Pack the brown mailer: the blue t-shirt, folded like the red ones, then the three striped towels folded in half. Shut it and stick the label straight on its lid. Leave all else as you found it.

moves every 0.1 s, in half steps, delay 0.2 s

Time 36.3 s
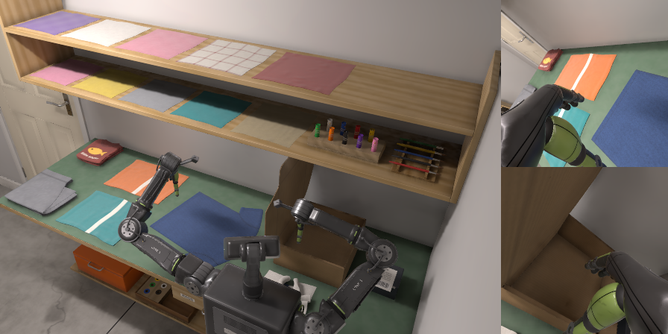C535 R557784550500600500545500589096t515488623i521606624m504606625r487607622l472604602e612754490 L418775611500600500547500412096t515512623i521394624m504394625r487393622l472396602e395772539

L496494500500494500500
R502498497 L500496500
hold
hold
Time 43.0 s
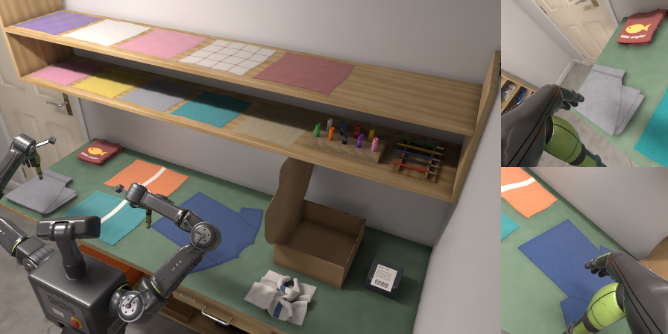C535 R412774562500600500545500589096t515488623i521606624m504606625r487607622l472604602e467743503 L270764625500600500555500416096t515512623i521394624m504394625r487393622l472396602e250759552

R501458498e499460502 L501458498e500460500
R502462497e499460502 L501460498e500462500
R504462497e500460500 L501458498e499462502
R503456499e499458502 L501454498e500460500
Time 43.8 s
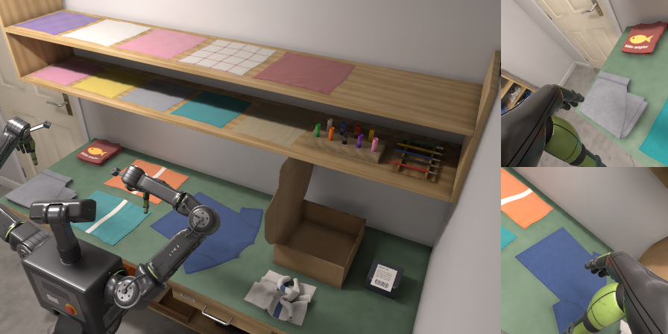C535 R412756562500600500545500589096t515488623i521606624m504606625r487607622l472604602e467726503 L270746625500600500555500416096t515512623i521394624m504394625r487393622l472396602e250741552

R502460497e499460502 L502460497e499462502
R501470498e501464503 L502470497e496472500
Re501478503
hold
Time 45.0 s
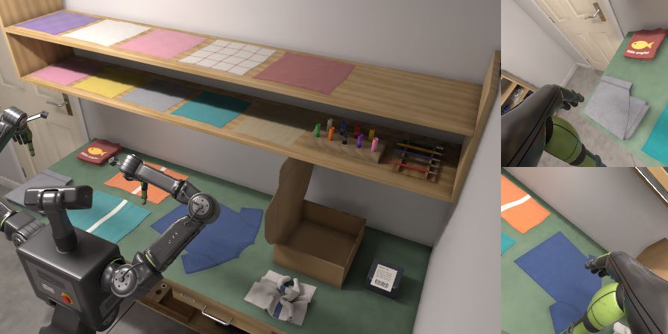C535 R411747562499600500545501589096t515488623i521606624m504606625r487607622l472604602e468716504 L270737625500600500555500416096t515512623i521394624m504394625r487393622l472396602e250733552

R477510496499506522500e504506500
R471512495500506530500e506506497
R464510494498508536500e508510498
R457510495497512542500e509514500
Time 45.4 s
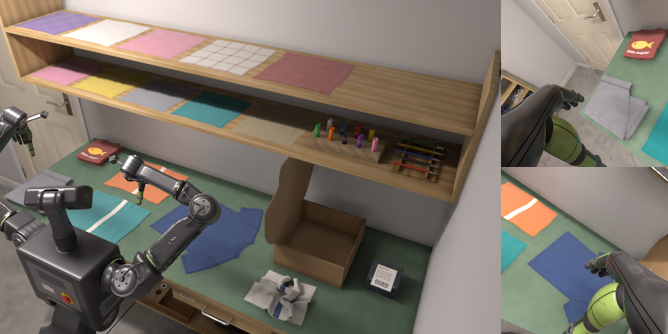C535 R406749562483599500547508588096t515488623i521606624m504606625r487607622l472604602e469718504 L270737625500600500555500416096t515512623i521394624m504394625r487393622l472396602e250733552

R451508493494516547500e509514500
R445504488490518554500e512516500
R442500486485520560500e513518498
R442494486482524565500e513522498
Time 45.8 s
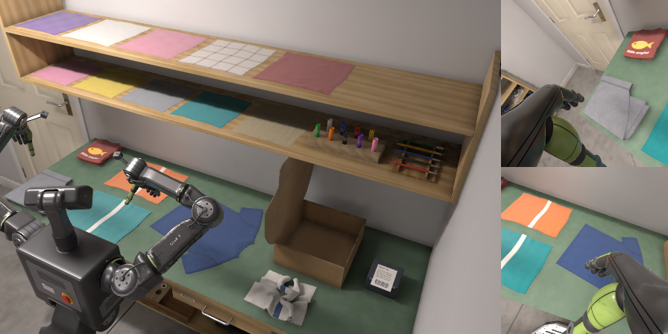C535 R393751561450587500550529581096t515488623i521606624m504606625r487607622l472604602e471721503 L270736625500600500555500416096t515512623i521394624m504394625r487393622l472396602e250733552

R440486485476528569500e514524499
R441476483470530575500e515524497
R445470483463532578500e516526495
R451462484455534580500e516530495
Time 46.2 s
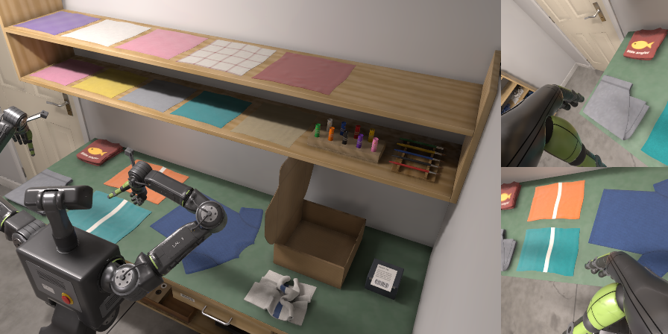C535 R379747558414551501540566563096t515488623i521606624m504606625r487607622l472604602e474726503 L270736625500600500555500416096t515512623i521394624m504394625r487393622l472396602e250733552

R458452488446536585500e516532495
R467444493437536589500e516532495
R480438498428536593500e518534492
R493436508420534595500e517532491
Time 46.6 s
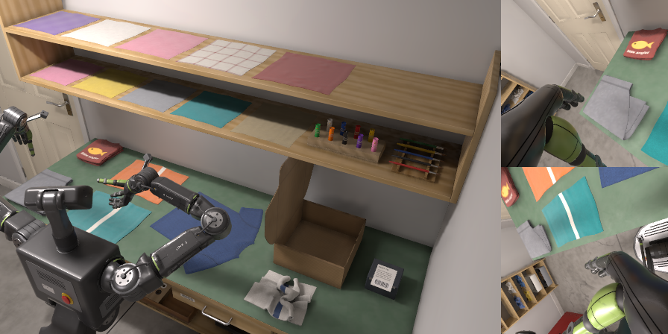C535 R368736557402495519499597523096t515488623i521606624m504606625r487607622l472604602e478732502 L270736625500600500555500416096t515512623i521394624m504394625r487393622l472396602e250733552

R509438517417532596500e516536493
R524442527417530596500e516538493
R539454537417526596500e513536493
R554468546417526596500
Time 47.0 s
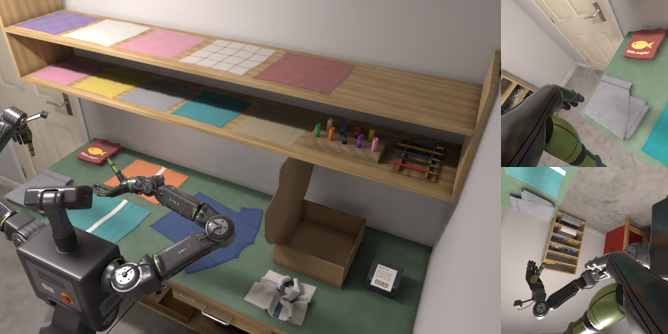C535 R370721563431457558435571475096t515488623i521606624m504606625r487607622l472604602e481739499 L270736625500600500555500416096t515512623i521394624m504394625r487393622l472396602e250733552

R566486555418528594500
R575506558420528591500
R584526558421530589500e508528490
R587546553425534586500
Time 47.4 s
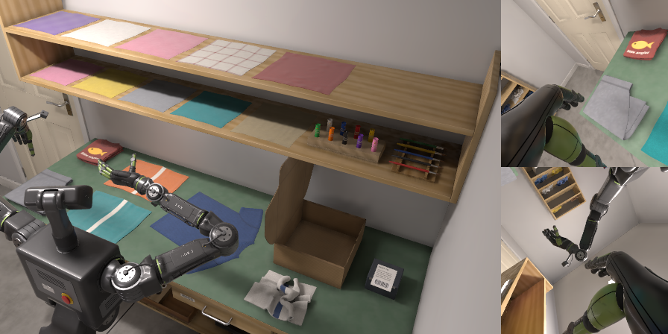C535 R385718576474473593405493471096t515488623i521606624m504606625r487607622l472604602e484746498 L270737625500600500555500416096t515512623i521394624m504394625r487393622l472396602e250733552

R588566544427536583500
R589586538429540579500e508526490
R587600525431542574500e506520490
R582610509434544569500e507520488
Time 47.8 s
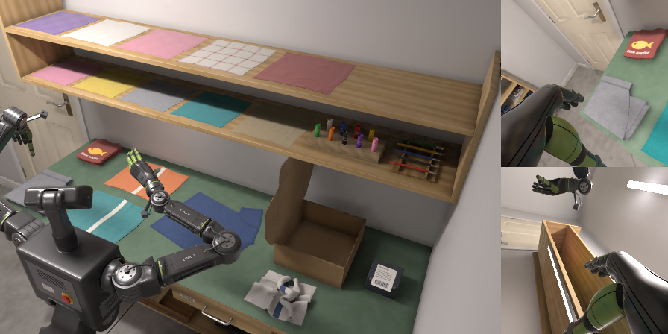C535 R404734587502523597428433517096t515488623i521606624m504606625r487607622l472604602e485752495 L270737625500600500555500416096t515512623i521394624m504394625r487393622l472396602e250733552

R575614493437546564500e506520490
R567616478441548557500e503524495
R562614466445548550500e501520494
R555610455447548542500e505516491
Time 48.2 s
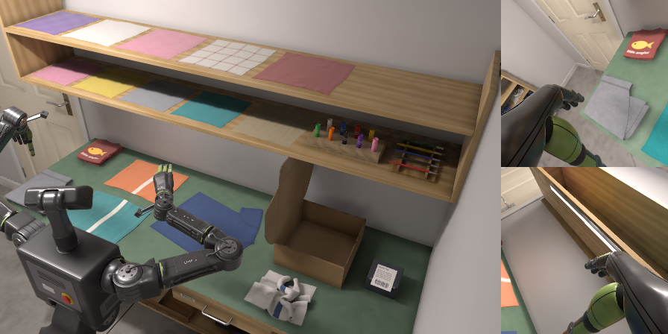C535 R421760587509568573478430568096t515488623i521606624m504606625r487607622l472604602e487757492 L270736625500600500555500416096t515512623i521394624m504394625r487393622l472396602e250733552

R549602445451546535500e502514492
R540590440455544528500
R536580435458542522500
R531568435463538518500
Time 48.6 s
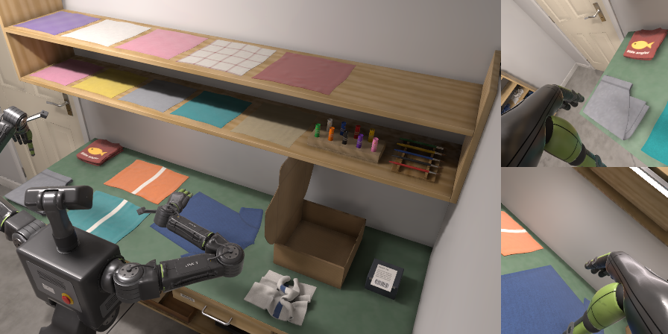C535 R432784575506591540522459589096t515488623i521606624m504606625r487607622l472604602e487761490 L270736625500600500555500416096t515512623i521394624m504394625r487393622l472396602e250733552

R526558437467534514500
R521548441470530509500
R517538448474526506500
R515528456479522504500
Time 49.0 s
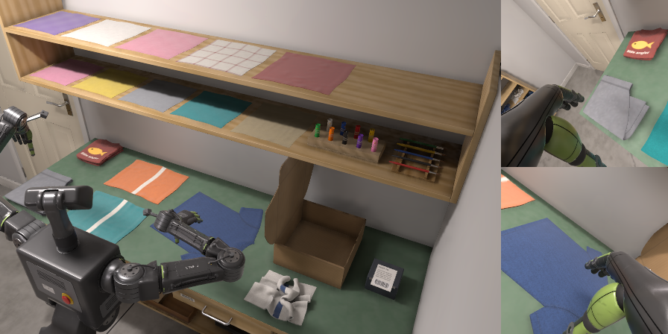C535 R438798561502599515549486586096t515488623i521606624m504606625r487607622l472604602e488764488 L270736625500600500555500416096t515512623i521394624m504394625r487393622l472396602e250733552

R511520463483516502500
R509516471487512502500
R507510479492508502500
R504502489496504500500
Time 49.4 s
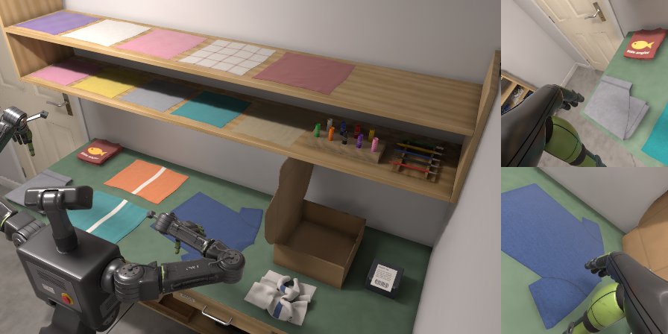C535 R440804553500600502560499580096t515488623i521606624m504606625r487607622l472604602e488765487 L270737625500600500555500416096t515512623i521394624m504394625r487393622l472396602e250733552

hold
hold
hold
hold
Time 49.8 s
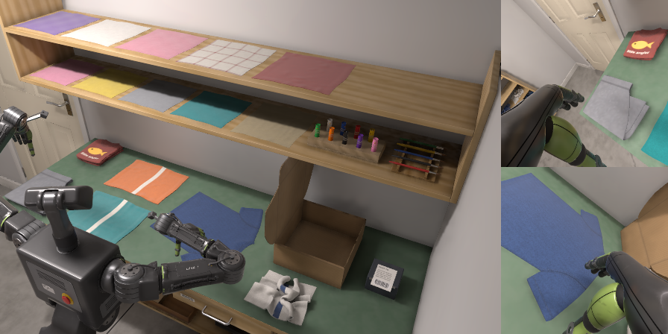C535 R440804552500600500562500579096t515488623i521606624m504606625r487607622l472604602e488765488 L270737625500600500555500416096t515512623i521394624m504394625r487393622l472396602e250733552

hold
L497502496
L494510499
L488520500499498497500
L485530503497498496500e490522497
L482544504496498495500e488526493
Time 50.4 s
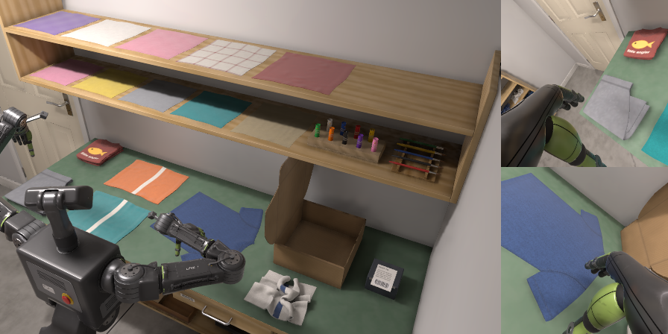C535 R440804552500600500562500579096t515488623i521606624m504606625r487607622l472604602e488765488 L269738625500600499555499416096t515512623i521394624m504394625r487393622l472396602e249735552

L481554505494498494500e489532496
R502500497 L484566507495498493500e488546498
L492576510495500493500e491554504
L502586513493504492500e492558502
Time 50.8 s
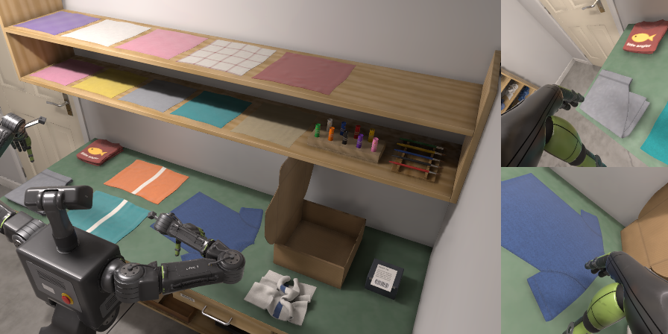C535 R440804552500600500562500579096t515488623i521606624m504606625r487607622l472604602e488765487 L265749627505600496556494418096t515512623i521394624m504394625r487393622l472396602e246743551

L515594515492506489500e498562508
Re502500501 L530600517492510489500e504568514
L547604519493512492500e510572519
L569600520494516490500e519572524
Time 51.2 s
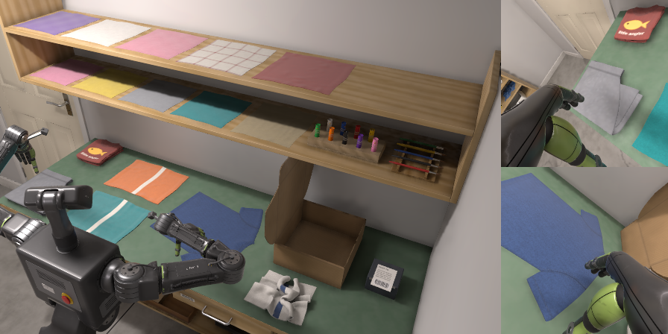C535 R440804552500600500562500579096t515488623i521606624m504606625r487607622l472604602e488765487 L266769630512599490553485416096t515512623i521394624m504394625r487393622l472396602e246756553

L592600519494522490500e528570532
L613596519497526489500e535566536
L631584516499530490500e544560540
L648572509500534491500e553554545
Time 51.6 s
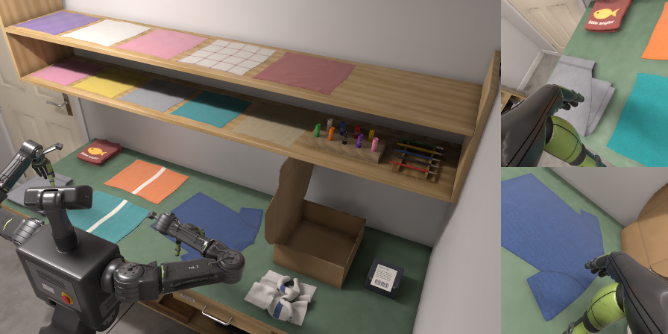C535 R440804552500600500562500579096t515488623i521606624m504606625r487607622l472604602e488765487 L282792635517597483539478411096t515512623i521394624m504394625r487393622l472396602e251771559

L661556503502536492500e560542549
L669544493504538493500e566534550
L671530485507540495500e571528549
L669518475511542497500e572516547
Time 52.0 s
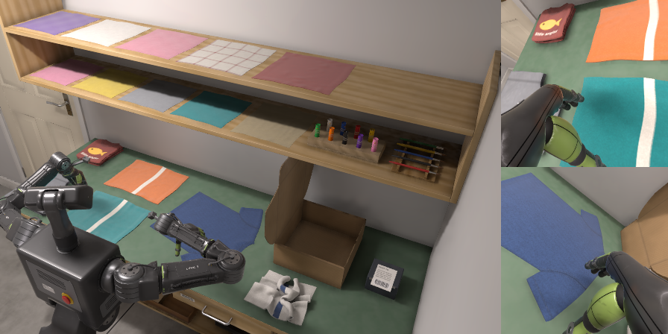C535 R441804552500600500562500579096t515488623i521606624m504606625r487607622l472604602e488765487 L315808637518596478514476404096t515512623i521394624m504394625r487393622l472396602e264781570

L665508466513542498500e573506545
L656500458514542499500e574496544
L645494453515540502500e572490540
R499498497 L629490448515538502500e570486534
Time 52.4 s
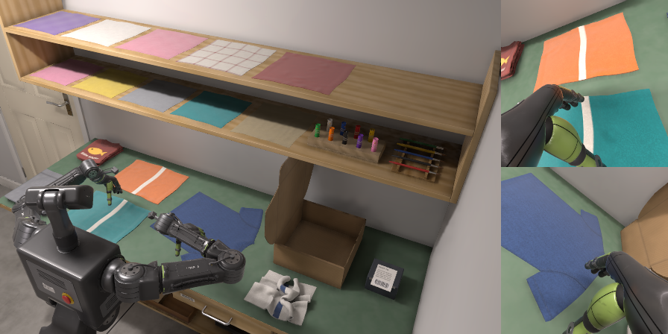C535 R441804552500600500562500579096t515488623i521606624m504606625r487607622l472604602e488765487 L351812633512597481483483403096t515512623i521394624m504394625r487393622l472396602e281783580

L614488447515534502500e564482529
L599488450515532502500e555478524
L584490453514528503500e553478520
L567492457511524504500e546478516
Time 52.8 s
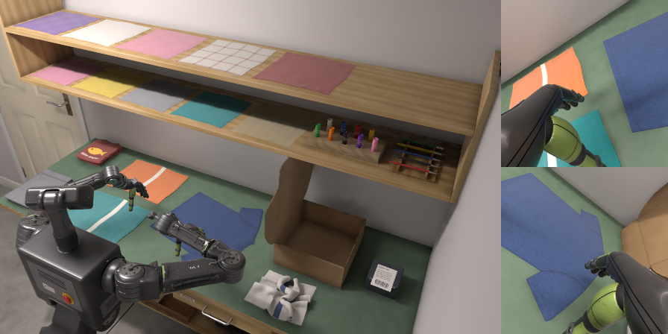C535 R441804552500600500562500579096t515488623i521606624m504606625r487607622l472604602e488765488 L378811623505599489457493410096t515512623i521394624m504394625r487393622l472396602e295779587

L553492463510520503500e537482511
L540494469508516502500e527486508
L526496478506512501500e518488505
L515496485504508500500
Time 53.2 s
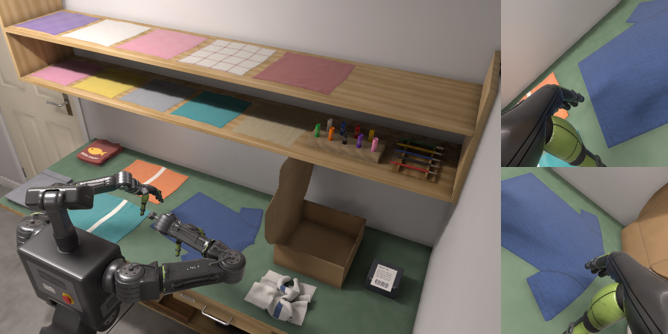C535 R441804552500600500562500579096t515488623i521606624m504606625r487607622l472604602e488765488 L392809615501600497442498418096t515512623i521394624m504394625r487393622l472396602e303775590

L506496494
hold
hold
hold
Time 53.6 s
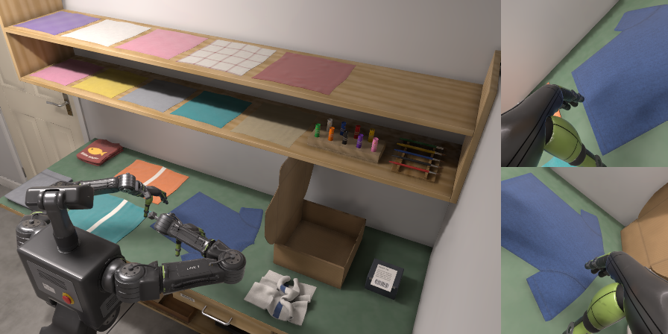C535 R441804552500600500562500579096t515488623i521606624m504606625r487607622l472604602e488765487 L395809613500600500438500421096t515512623i521394624m504394625r487393622l472396602e305774590

hold
hold
L497498498
hold
L497498498
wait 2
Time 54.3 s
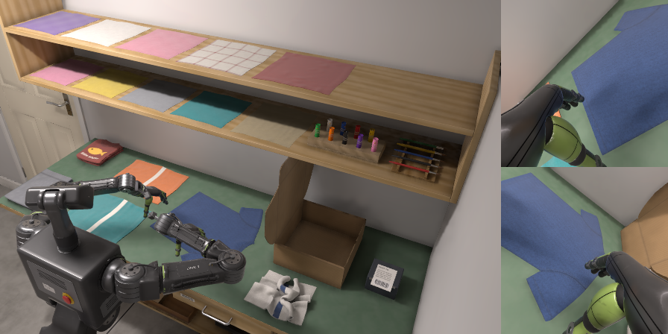C535 R441804552500600500562500579096t515488623i521606624m504606625r487607622l472604602e488765487 L395809613500600500438500421096t515512623i521394624m504394625r487393622l472396602e304774590

R498500499t500502501i500498501m500498500r500498500l500498501 L498500499t500498501i500502501m500502500r500502500l500502501
R498504499t500512501i500488501m500488500r500488500l500491505 L497502501t500489501i500512501m500512500r500512500l500509505
R498512499t500511501m500488500r500488500 L496508503r500512500l500508504
R498518499t500513500i500488500m500488500r500488500 L498514503t500487500i500512500m500512500r500512500l500507503
R498522499t500512500i500489500m500488500r500488500l501490503 L498518503t500488500i500511500m500512500r500512500l501511503
R497524498t500513500i500488500m500488500r500488500l501489502 L497520505t500487500i500512500m500512500r500512500l500513502
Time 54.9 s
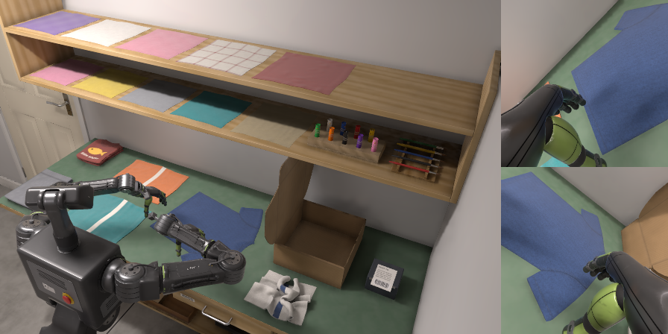C535 R441807552500600500562500579081t515499624i521594625m504595625r488596622l472596606e488766487 L394811614500600500438500421081t515502624i521406626m504405625r488404622l472404607e304775590

R497526498t500514500i500488500m500488500r500488500l500488501 L497520505t500486500i500512500m500512500r500512500l500512501
R498526499t500512500i500489500m500488500r500488500l500491500 L498522503t500488500i500511500m500512500r500512500
R498526499t500499500i500499500m500499500r500494500 L496522503t499500500i500501500m500501500r500506500
R498526499t500508499i500495499m500498499r500494500l500495500 L496520503t500492499i500505499m500502499r500506500l500503499
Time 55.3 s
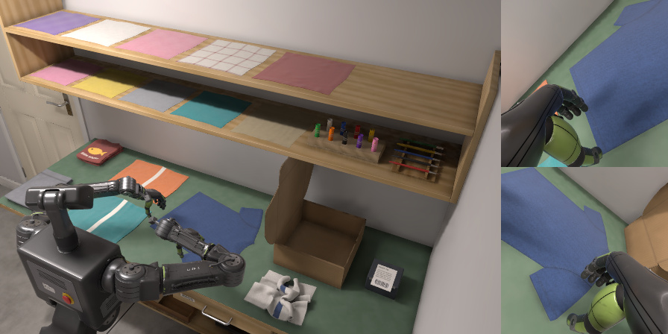C535 R440812552500600500562500579052t515514624i521580625m504581625r488581622l473582609e487770487 L394816615500600500438500421052t515486624i521420625m504419625r488418622l473420610e303777589

R499528497t500502500i500496500m500495500r500496500 L498520503t500498500i500504500m500505500r500504500
R499526497m500495500l500496500 L499520502t500496500m500505500l500503500
R498526499t500502500m500496500 L498520499t500498500m500504500
R498526499t500509499i500496500 L498522499t501491499i500504500
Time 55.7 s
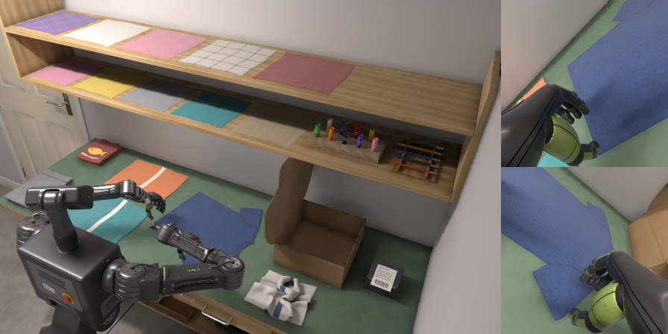C535 R440819552500600500562500579040t515520624i521574625m504576625r488574622l473577609e487773486 L394821616500600500438500421040t515480624i521426625m504424625r488426622l473424609e303780589

R498526499502500501500t502522495i500489498m500495499 L498522499t502479495i500511497m500505498
R498526499t500503500i500497500m500499500 L499520497t500497500i500503500m500501500
R499526497t500493501i500503500e499508497 L499520497t499507501i500497500
R499526497m500501501e498506499 L498522499e503506499
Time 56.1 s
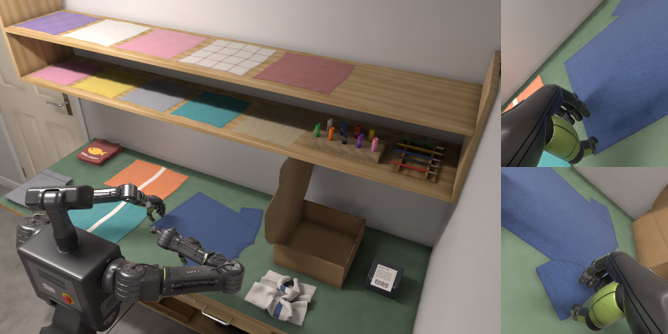C535 R440825552500600500562500579022t516532622i521566625m504572625r488573622l473575609e487776485 L394826616500600500438500421022t516468622i521434624m504429624r488427622l473425609e303782588

R498522499 L498520499e503502499
R497520498 L500514500
R498514499 L499512497
R499508497 L498506499
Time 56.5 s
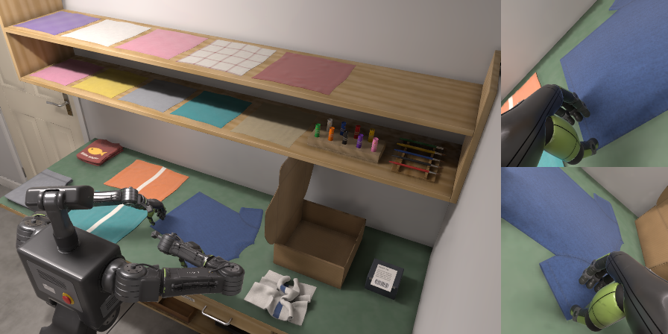C535 R440831552500600500562500579035t515522624i521572625m504572626r488573622l473575609e486778485 L394831616500600500438500421036t515479624i521428625m504427625r488427622l473425609e303783587

hold
hold
L499498497
hold
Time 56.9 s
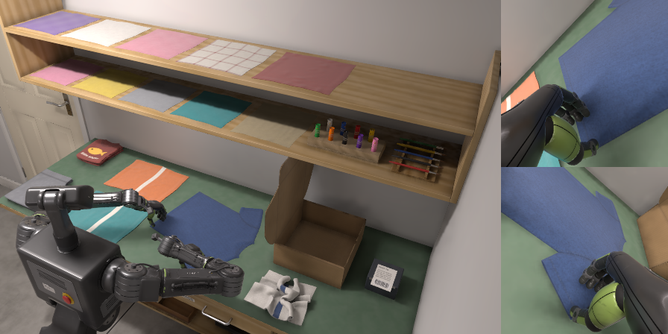C535 R440832552500600500562500579036t515521624i521572625m504572626r488573622l473575609e486778485 L394832616500600500438500421036t515479624i521428625m504427625r488427622l473425609e303784587

hold
hold
R498498499
hold
hold
R498498499
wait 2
R498500499 L498500499
R498502499 L498502499
R497506498 L499508497
R497510496 L499510497
R497514496 L497512496
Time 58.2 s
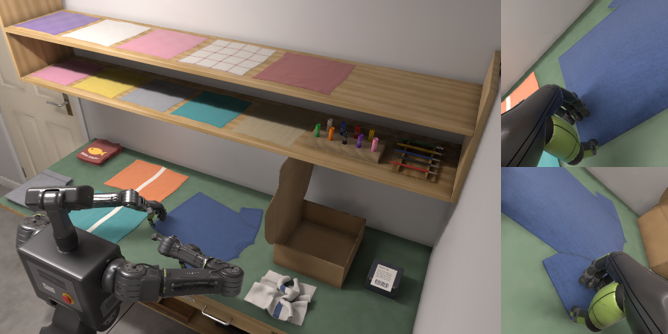C535 R440833552500600500562500579036t515521624i521572625m504572626r488573622l473575609e486779485 L394833616500600500438500421036t515479624i521428625m504427625r488427622l473425609e303784587

R499512497 L497512496
R497508496 L497508498
R497508496 L498504499
hold
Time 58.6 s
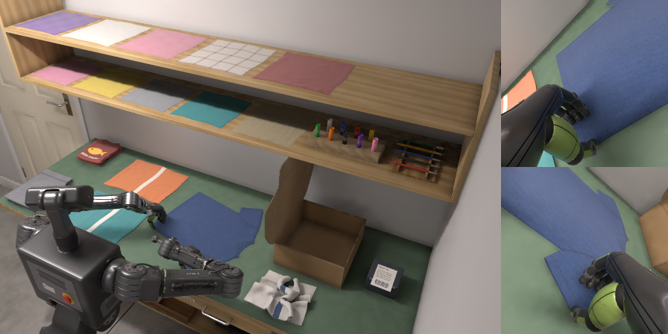C535 R440835552500600501562499579036t515521624i521572625m504572625r488573622l473575609e486780485 L393836616500600500438500421036t515479624i521428625m504427625r488427622l473425609e303786586

hold
Rt499500501
hold
Ri500501501 Li500499501
Rm500501500 Lm500501501
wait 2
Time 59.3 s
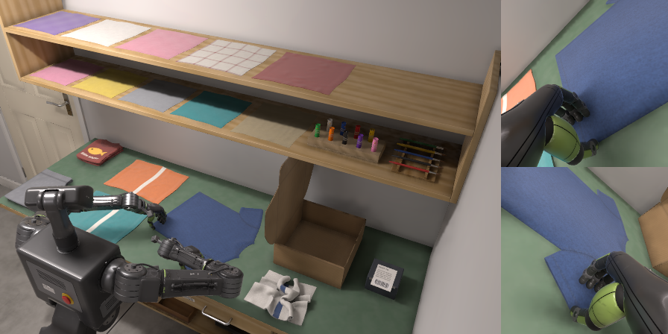C535 R440835552500600501562500578036t515522625i521572626m504572625r488573622l473575609e486780485 L393836616500600500438500421036t515479624i521428626m504427625r488427622l473425609e303786586

Ri501501500
Li500499500
hold
Rt500500499
Rt500502499i500499500m500498500r500498500l500498500 Lt500497501i500501500m500502500r500502500l500502500
R499506497t500507499i500497500m500499500r500494500l500494500 L500502500t501496499i500503499m500502499r500507500l500507500
R500502500t501515497i500493498m500497499 L502502501t500498500i500503500m500503500r500502500l500501500
R502502501t502526493i500487497m500494498 L502502501t501493498i500505499m500503499r500506500l500506500
Rt504533487i499481494m500491497r500498500l500498500 L500502500t501482496i500510498m500505499
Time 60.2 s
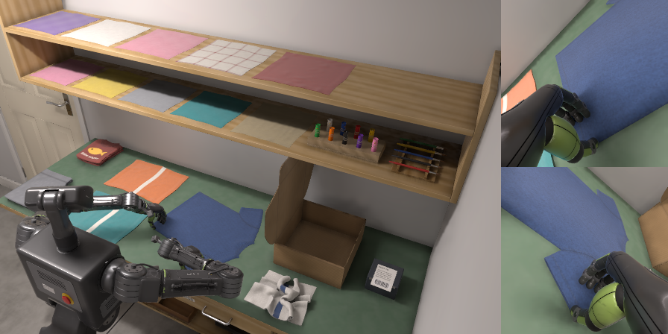C535 R440835552500600501562500578029t515526624i521570625m504571625r488568622l473570609e486780485 L394836616500600500438500421031t515476624i521430625m504430625r488432622l473429610e303786586

R500500500t503526489i499484496m500491498r500498500l500498500 L500502500t503469489i499516495m500508497
R500498500i500489497m500493499r500496500l500496500 L500500500t503470488i499517495m500509498r500502500l500503500
R501498503t502513494i500488496m500495499r500496500l500495500 L502500501t503479491i499513496m500509498r500503500l500504500
R503498504t502513494i500486495m500495499r500495500l500495500 L503498502t501490496r500504500l500505500
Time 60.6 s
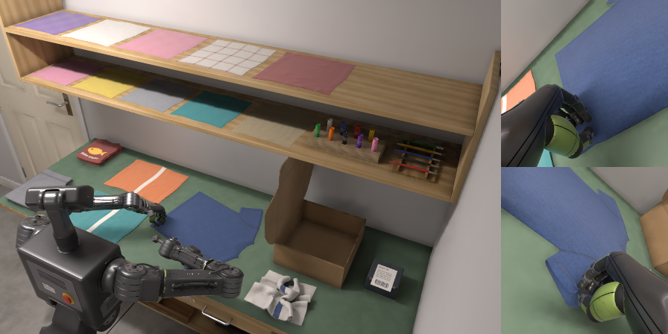C535 R440836553500600500562500579000t516549617i520560623m504561622r488565622l472567609e486780485 L394837617500600500438500421000t517452617i520443622m504437623r488435622l473433610e303786586

Rt502511495r500496500l500496500 Lt498518508i501494503m500497503r500502500l500502500
R503498504t502512495i499486496m500496500r500496500l500497500 L501498503t499513507i501496502m500496503r500503500l500503500
Rt503513494i499485495m500496500r500497500l500497500 L503498504t500501502i501502500m500500501r500504500l500503500
R502500501t503514493i499484494m501495499r500497500 L503500504t500503502i500500501m500502501l500504500
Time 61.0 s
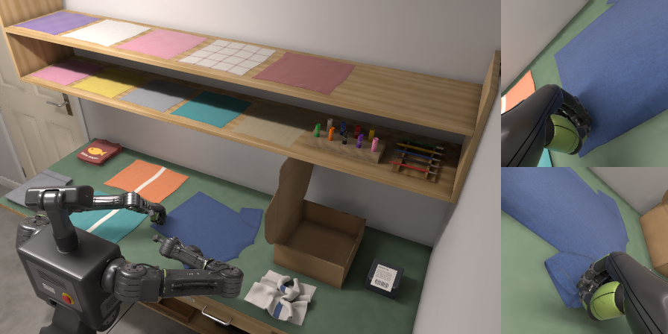C535 R441836554500600500562500579000t516551617i521559624m504559622r488560622l472562609e486780485 L395836617500600500438500421004t515460622i521441624m504440624r488439622l472437610e304786587

R503500502t503515492i499483493m501494498r500497500l500497500 L503500504i500501501r500503500
R503500504t503515492l500497500 L501500503t499502503m500502502r500505500l500505500
R503500504t503516492m500494498r500498500 L501500503i500501501m500503501r500505500l500506500
R501500503t503516491i497483493m500493498 L501500503t500498501i500502501m500503501r500505500l500506500
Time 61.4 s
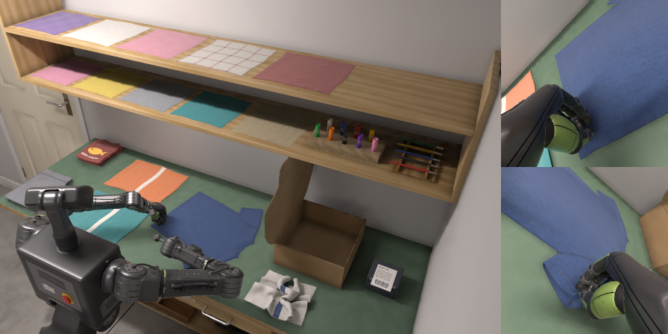C535 R442835554500600501562500579000t516552618i523558624m505558623r488556622l472558609e486780485 L395836618500600500438500421002t515460624i521444624m504444624r488443622l472442610e305786587

Rt503517491i497482493r500498500l500499500 L501502503t500494500i500503501m500504501r500506500l500506500
Rm500493497l500498500 Lt500493499i500504500m500504500r500506500l500505500
Ri499481492m500493497 Li500505500m500505500
R501502498t504518490i499480492r500499500 Lt500494499i500506499m500505500
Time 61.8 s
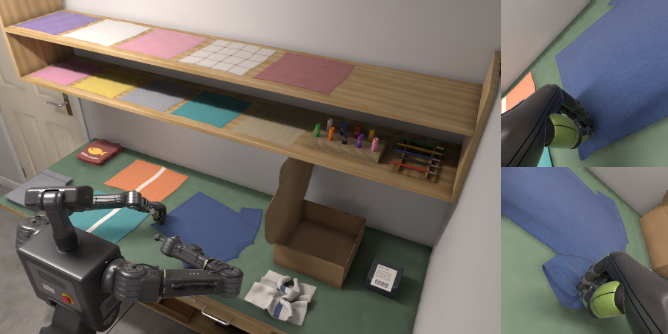C535 R442835555500600501562500579000t515552618i520558625m504557624r488554622l472556609e486780485 L396836619500600500438500421000t515459625i521446626m504448626r487450622l472449610e305786587

Rm501492497r500499500 Li500506499m500505500
Lt501487495i500507497m500503498
Rt505519489r500499500l500499500 Lt503471488i498516493m500508495
Ri502479491r500499500 Lt505460479i497522489m501511493
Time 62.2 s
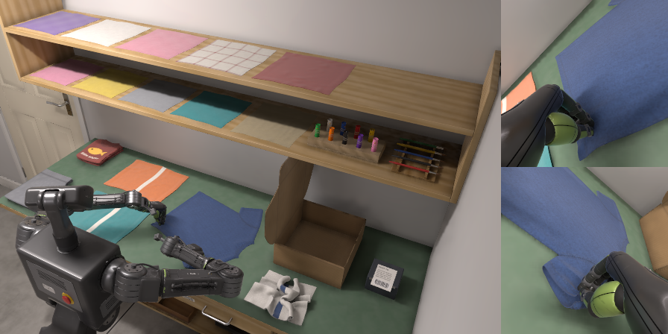C535 R442835555499600501562500579000t514552619i518558625m503557624r488553622l472555609e486780485 L396836619500600500438500421000t514457626i521448626m504451626r488453622l472451610e306786587

hold
Li497523489m502510495
hold
hold
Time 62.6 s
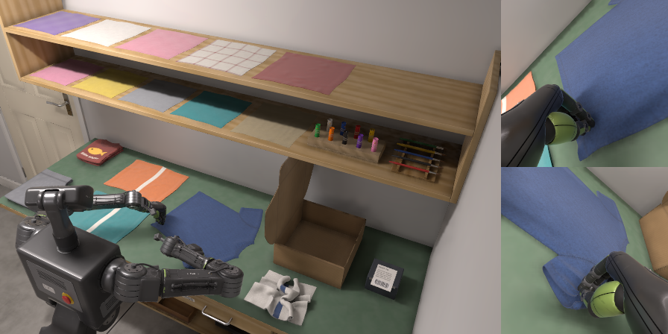C535 R442835555500600501562500579000t514552619i518558626m503557624r488552622l472554609e486780485 L396836619500600500438500421000t513449623i522449626m503452625r488453622l472451610e305786587

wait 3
L499498497t506470483i497521490m502510495r500499500l500499500
L499492497t504487493i499508496m501500498r499492501l499493501
L499486497t502514501i500489500m501484501r499480501l498480501
L498484499t501529502i500478501m500480501r500477500l499475500
L498486499t502526502i500483500m499478502l502480499
